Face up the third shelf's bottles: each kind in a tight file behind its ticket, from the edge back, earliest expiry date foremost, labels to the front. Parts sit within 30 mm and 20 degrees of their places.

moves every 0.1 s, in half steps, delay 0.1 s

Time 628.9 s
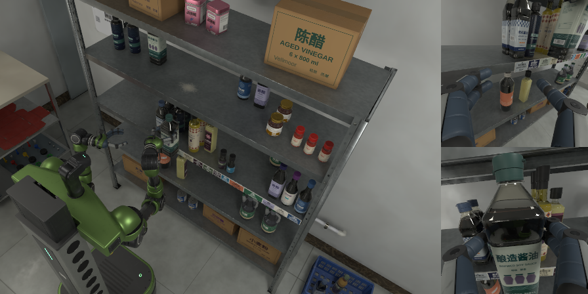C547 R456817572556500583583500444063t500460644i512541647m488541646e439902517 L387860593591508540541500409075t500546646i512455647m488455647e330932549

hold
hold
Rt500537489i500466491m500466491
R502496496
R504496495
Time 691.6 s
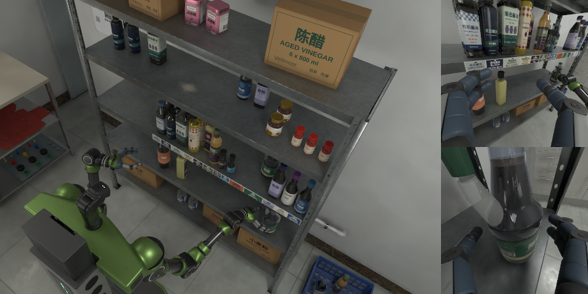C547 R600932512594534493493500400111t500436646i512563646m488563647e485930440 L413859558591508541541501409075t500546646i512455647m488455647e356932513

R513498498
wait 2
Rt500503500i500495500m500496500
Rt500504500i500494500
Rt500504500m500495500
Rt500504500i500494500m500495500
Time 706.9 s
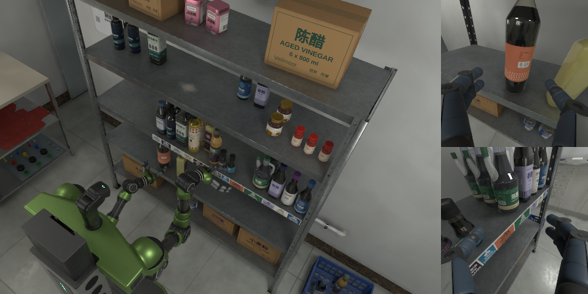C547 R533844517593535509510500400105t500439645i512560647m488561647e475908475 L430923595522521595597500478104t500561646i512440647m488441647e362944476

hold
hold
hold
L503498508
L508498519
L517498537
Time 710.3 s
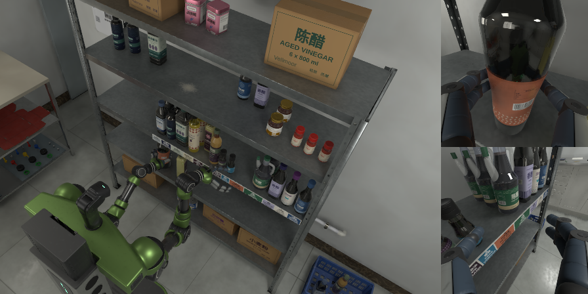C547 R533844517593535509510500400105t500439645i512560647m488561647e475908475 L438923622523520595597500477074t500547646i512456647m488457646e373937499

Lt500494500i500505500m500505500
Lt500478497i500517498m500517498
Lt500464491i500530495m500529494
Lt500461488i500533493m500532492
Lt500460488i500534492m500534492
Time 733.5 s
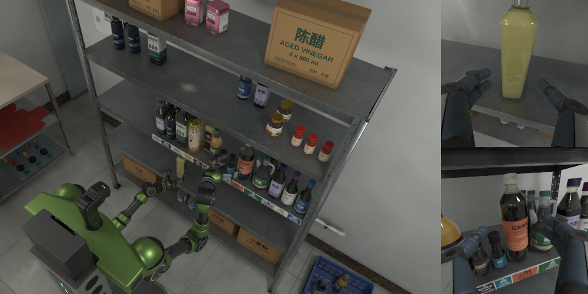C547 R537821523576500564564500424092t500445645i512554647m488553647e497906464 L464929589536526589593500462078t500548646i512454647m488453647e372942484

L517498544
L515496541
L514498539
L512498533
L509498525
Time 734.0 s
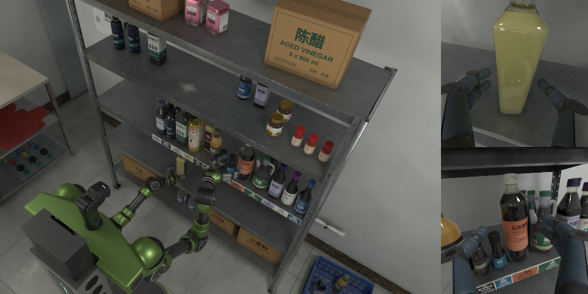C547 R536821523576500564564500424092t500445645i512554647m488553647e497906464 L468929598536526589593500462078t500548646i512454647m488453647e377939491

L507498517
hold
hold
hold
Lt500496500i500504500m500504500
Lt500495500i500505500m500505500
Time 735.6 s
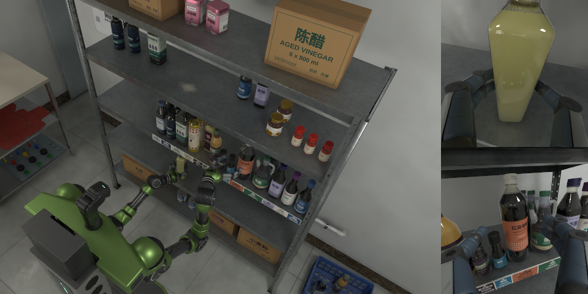C547 R536821523576500564564500424092t500445645i512554647m488553647e497906464 L469928601536526589593500462055t500536646i512463647m488464647e379938494

Lt500464486i500530492m500530492
Lt500462484i500533490m500533490
Lt500462484i500534490m500534490
L497492499
L497488499m500534489
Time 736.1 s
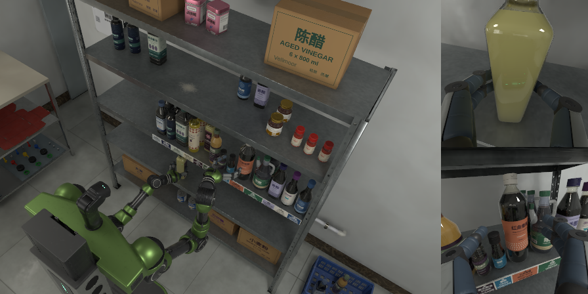C547 R537821523576500564564500424092t500445645i512554647m488553647e497906464 L470929601536526589593500462051t500533644i512465646m488465646e380938494

L497478499
L497470499
L499466498
L498472497
L498478497
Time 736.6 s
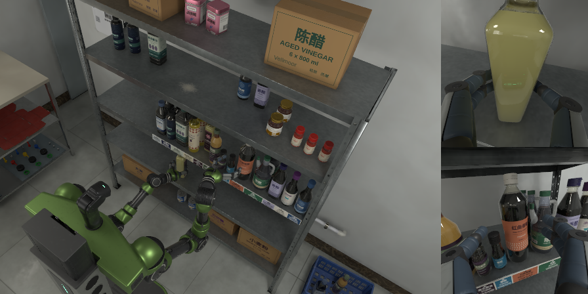C547 R536821523576500564564500424092t500445645i512554647m488553647e498906464 L469925601536526589593500462051t500533644i512465646m488465646e380937495

hold
L499490498
hold
hold
hold
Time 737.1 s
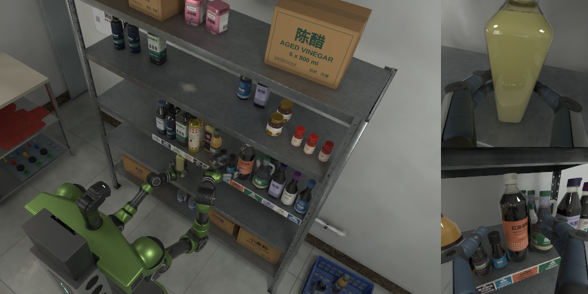C547 R537821523576500564564500424092t500445645i512554647m488553647e498906464 L469924601536526589593500462051t500533644i512465646m488465646e380937495

R490498492500494500500t500504500i500496500m500496500 L495494489
R482498488500488500500t500505500i500495500m500495500 L490494478
R468498478500476500500t500505500i500495500 L482494459
R457498471500468500500t500505500i500496500m500496500 L476494442
R448498465502460499500t500516499i500488500m500488500 L470494422
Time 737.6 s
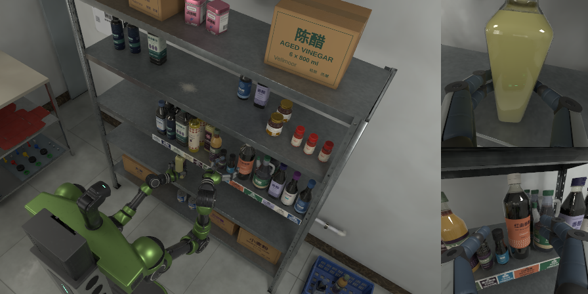C547 R533822522571500571571500429083t500450645i512549647m488549647e499906463 L468924597536526589593500462051t500533644i512465646m488465646e379938493

R441500462502456499500t500501500i500499500m500499500 L464494406
R441500462500452500500 L457492396502502499500
R438500462500452500500 L457484392502506499500
R440500463500452500500m500503500 L460470397502514499500
R440502463500452500500 L465452408500524500500
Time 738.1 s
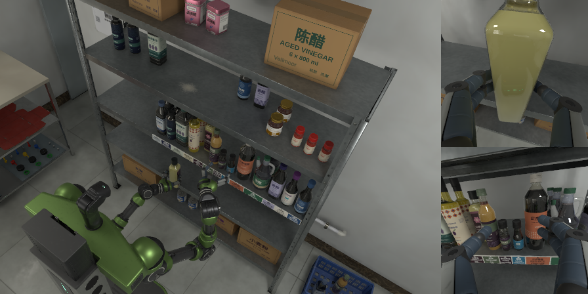C547 R521822514544500590590500456078t500452645i512547647m488547647e507907454 L460922577538526589592500460051t500533644i512465646m488465646e369943479

R440502463500452500500t500499500 L473436420500534500500
R440500463500452500500 L478426431500542500500
R440500463500452500500 L480420434500546500500
R441500465500452500500 L481416436502548499500
R439500466500452500500 L481414436502548499500
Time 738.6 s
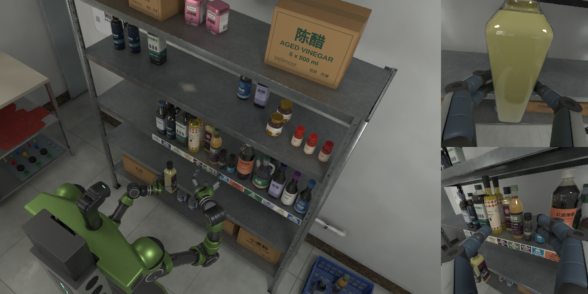C547 R506822507508500600600500492079t500451645i512547647m488548647e513908445 L455908559563526573576500435051t500533644i512465646m488465646e363944475

R439500466500452500500 L481416436502548499500
R439500466500452500500 L481416436500548500500
R439500466499452498500 L482416437500548500500
R439500466500452500500 L484416436500548500500
R439498466500452500500 L484418436502548499500
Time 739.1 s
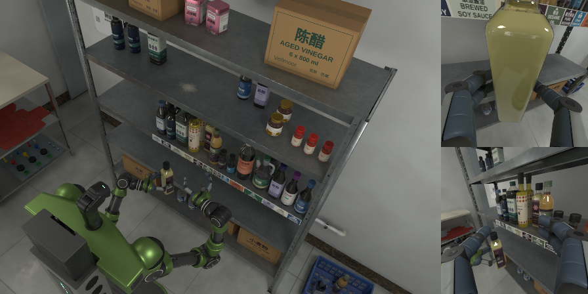C547 R494823500476500597597500524080t500451645i512547647m488548647e514908444 L452893546582526551552500415051t500533644i512465646m488465646e366943482

R439500466500452500500 L482416437502548499500
R439500466500452500500 L482416437502548499500
R438500469500452500500 L482416437500548500500
R438500469500452500500 L484418436500548500500
R438500469500452500500 L485416438500548500500
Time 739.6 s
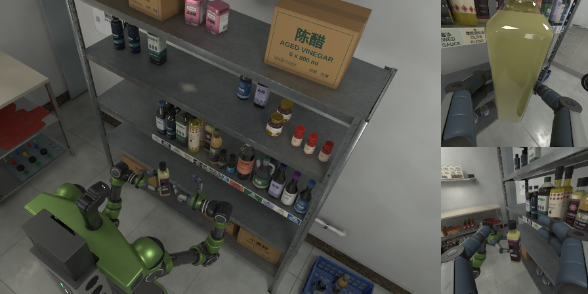C547 R480823493444500583583501556080t500451645i512547647m488548647e512907446 L449876532595526520521500402051t500533644i512465646m488465646e373937499

R438500469502454499500 L485416438500548500500
R441500469502454499500 L485416438500548500500
R445500472500458500500 L485418438499546498500
R456500477500466500500 L485418438499546498500
R466500482500476500500 L484418436499546498500
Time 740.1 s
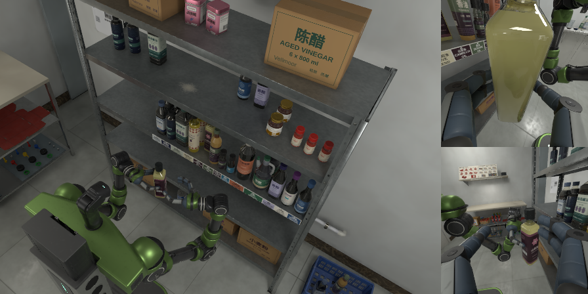C547 R468823486420500560560500580080t500451645i512547647m488548647e508907453 L447859518596526487486500401051t500533644i512465646m488465646e381927516

R481500489500486500500 L484416436500548500500
L487418437500548500500
L488420438500546500500
L488428443500542500500
L491442453501532497500
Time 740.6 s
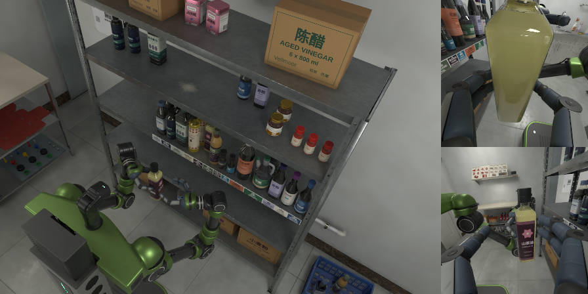C547 R465823485415499553553500585080t500451645i512547647m488548647e505907456 L444843504585526455454499411051t500533644i512465646m488465646e393913527

L493458468499522498500
L496474483499512498500
L496486491
Lt500463485i500535489
hold
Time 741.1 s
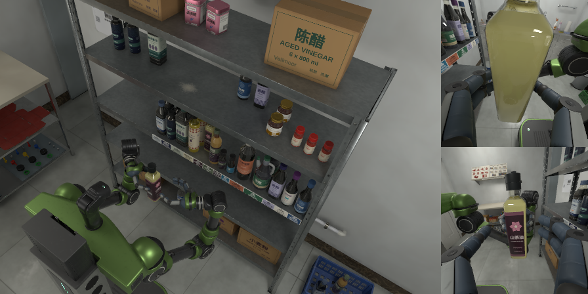C547 R465823485415499553553500585080t500451645i512547647m488548647e505907456 L443836499579526444442499418051t500533644i512465646m488465646e399906530

hold
L497496499
hold
hold
hold
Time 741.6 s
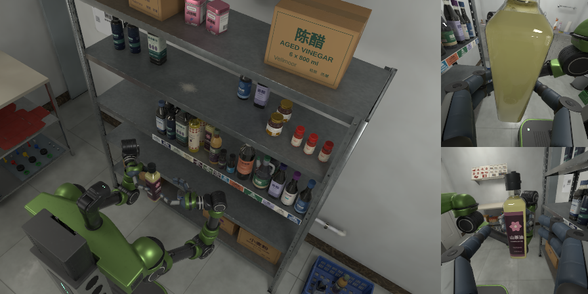C547 R465823485415499553553500585080t500451645i512547647m488548647e505907456 L443836499579525444442499418051t500533644i512465646m488465646e399906530

R489498502
R479498509
R464498519
R453498527
R446498531501500497500
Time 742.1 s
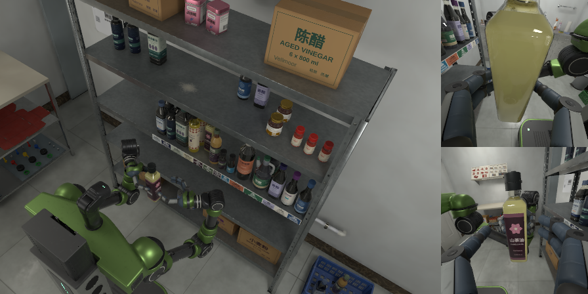C547 R461823487415499553553500585080t500451645i512547647m488548647e504907457 L443836499579525444442499418051t500533644i512465646m488465646e399906530

R445498529
R451498528
R456498524
R459498522
R463498520
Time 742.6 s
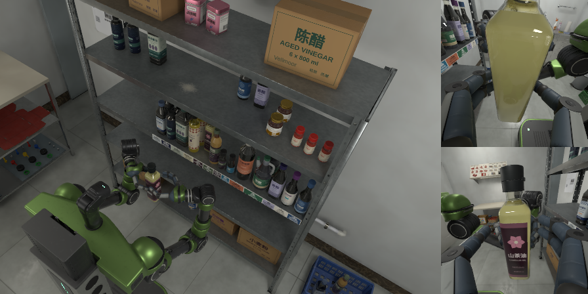C547 R451823493415500553553500585080t500451645i512547647m488548647e497907464 L443836499579525444442499418051t500533644i512465646m488465646e399906530

R469500515
R478500510
hold
hold
hold
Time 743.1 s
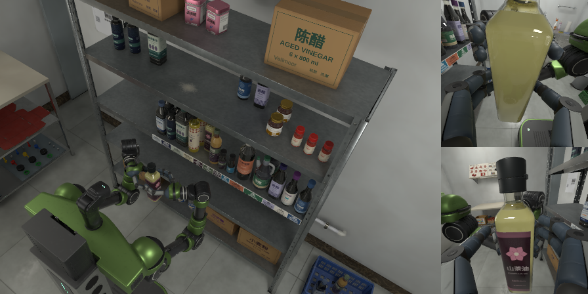C547 R446823497415500553553500585080t500451645i512547647m488548647e492907467 L443836499579525444442499418051t500533644i512465646m488465646e399906530

Rt500504500i500496500m500496500
Rt500505500i500495500m500495500
Rt500505500i500495500
Rt500505500i500495500m500495500
Rt500505500i500495500m500495500
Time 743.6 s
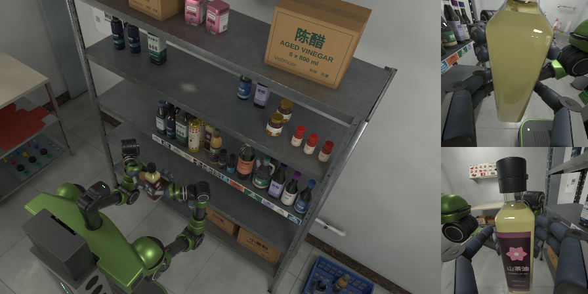C547 R446823496415500553553500585070t500456645i512542647m488543647e492907467 L443836499579525444442499418051t500533644i512465646m488465646e399906530

Rt500505500i500495500m500495500
Rt500505500i500495500m500495500
Rt500505500i500495500m500495500
Rt500505500i500499500m500495500
Rt500505500i500501500m500500499
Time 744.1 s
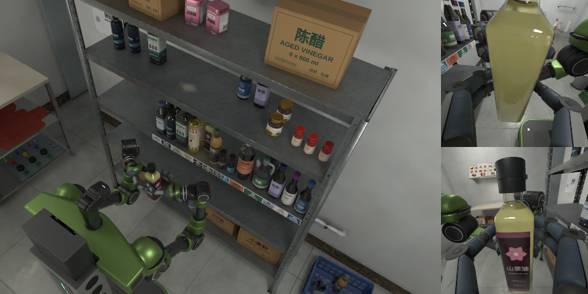C547 R446823497415500553553500585058t500463646i512538647m488537647e492907467 L443836499579525444442500418051t500533644i512465646m488465646e399906530

Rt500505500i500501500m500501500
Rt500507499i500493499m500493499
Rt500522493i500480496m500480496
Rt500534486i500468492m500468492
Rt500538483i500466490m500466490
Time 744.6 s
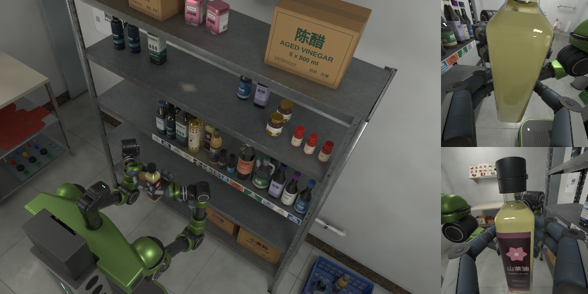C547 R446823496415500553553500585053t500467645i512537646m488537646e492907467 L443836499579525444442500418051t500533644i512465646m488465646e399906530

Ri500465490m500465490
Rt500537484
hold
hold
Lt500463486
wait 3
L499498498t500481495i500518496m500518496
Lt500499500i500501500m500501500
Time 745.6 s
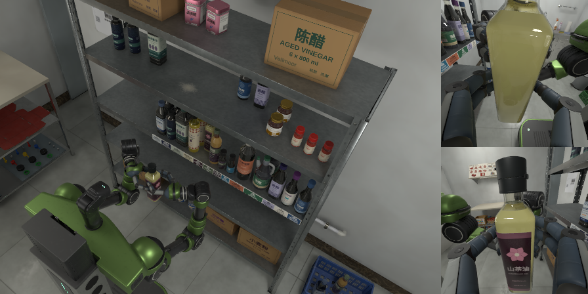C547 R446823496416500554554500584051t500468644i512537646m488536646e492907467 L443836499579525444443499418051t500533644i512465646m488465646e399906530

Lt500501500i500499500m500499500
Lt500502500i500497500m500497500
Lt500503500i500497500m500497500
Lt500509500i500493500m500492500
Lt500511500i500491500m500491500
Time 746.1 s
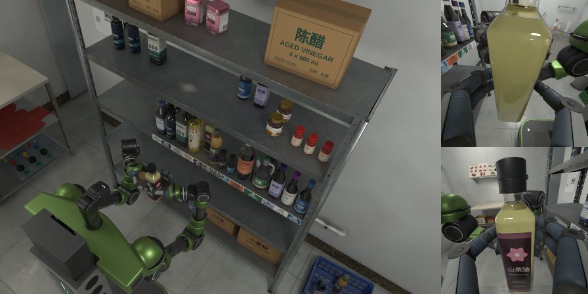C547 R446824497415501553553500585051t500468644i512537646m488536646e492907467 L443836499579525444442499418059t500537645i512461646m488461646e399906530

Lt500508500i500494500m500494500
L498500497m500498500
Lt500501501
L493500500
L486500507
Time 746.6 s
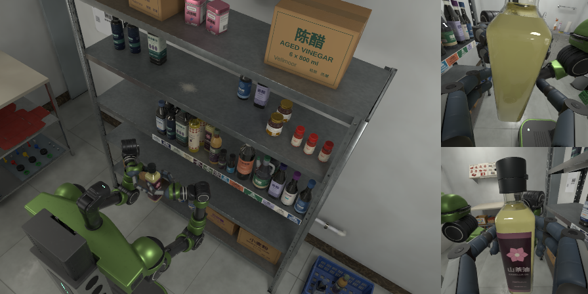C547 R446824496415501553553500585051t500468644i512537646m488536646e492907467 L443836499579525444442500418075t500546645i512454646m488454646e399906530

L471500517
L457498529
L444500539
L438504548500494500500
R501496502500502500500 L443512555499486498500
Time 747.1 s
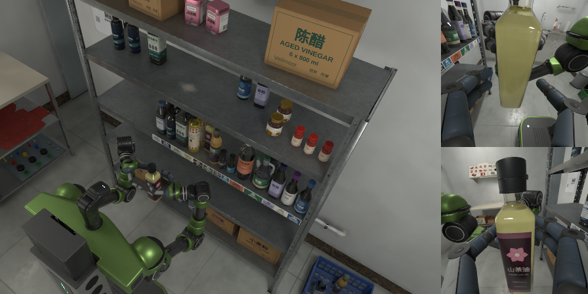C547 R446824496415501553553500585051t500468644i512537646m488536646e492907467 L435836504579525444442500418075t500546646i512454646m488454646e394906533

R507496507500508500500 L450520562499474496500
R517496518500518500500 L461528567498464494500
R528496532500530500500 L467532573498458494500
R536496543501540502500 L471536572498454494500
R542496552501546502500 L472536574498454494500
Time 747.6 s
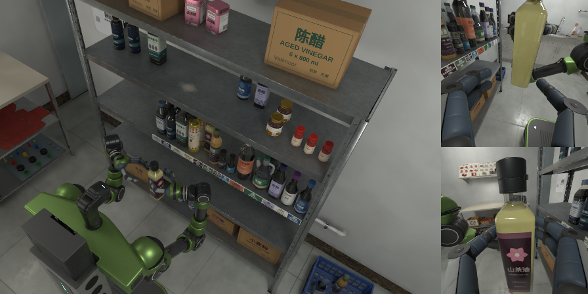C547 R449824501422501563563500578051t500468644i512537646m488536646e494907466 L426841519590522463462500408075t500546646i512454646m488454646e378912535

R544496555502548499500 L471536572498452494500
R545494557502548499500 L472536574500452493500
R545494557502548499500 L472536574500452493500
R545494557501550502500 L474536573500452493500
R545496557501550502500 L474536573500452493500
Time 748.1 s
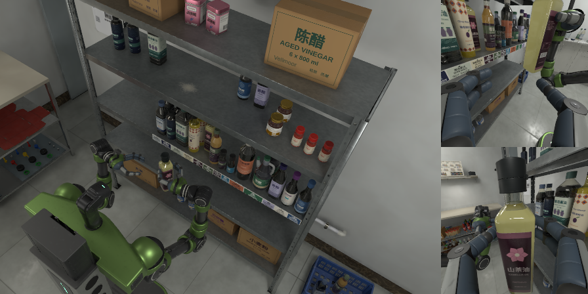C547 R459823514448501586586500552051t500468644i512537646m488536646e495908465 L420849536599516496496500400075t500546646i512454646m488454646e364921529

R544494555500550500500 L473536571502452492500
R544494555500548500500 L473536571502454492500
R542494556500548500500 L476536569503456493500
R543494558502548499500 L479530559503462493500
R543494558502550499500 L484522544502470496500
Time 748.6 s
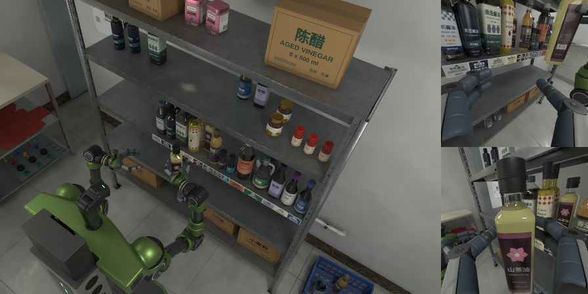C547 R470823527482501598598500518051t500468644i512537646m488536646e492908467 L415857553595511529529500404075t500546646i512454646m488454646e357929519

R543494558502550499500 L489514527501480497500
R542494559501550502500
R542494559501548502500
R543494561502548499500 L499498498
R542494559502548499500
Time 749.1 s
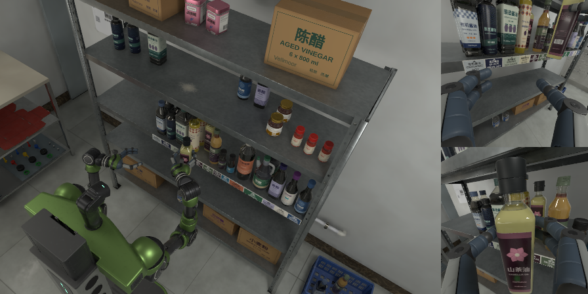C547 R480823541518501598598500482051t500468644i512537646m488536646e484908472 L413860558591509540540500408075t500546646i512454646m488454646e356932514

R540494557502548499500
R532494548502540499500
R524492537502532499500
R514494522502520499500
hold
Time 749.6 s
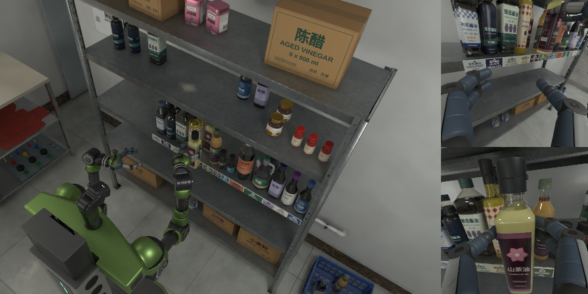C547 R489823552546500589589500454051t500468644i512537646m488536646e474907477 L413860558591509540540500408075t500546646i512454646m488454646e356932514

R502494499
R499494496500500500500
hold
hold
hold
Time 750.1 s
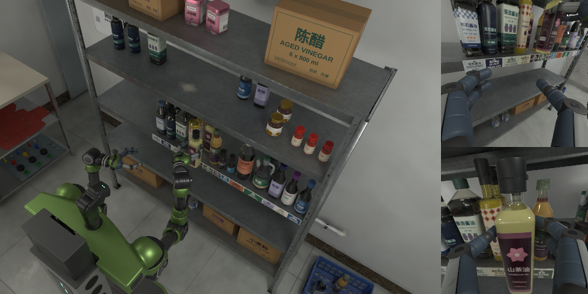C547 R490823552549500587587500451051t500468644i512537646m488536646e472906478 L413860558591509540540500408075t500546646i512454646m488454646e356932514

hold
hold
L502498496
hold
hold
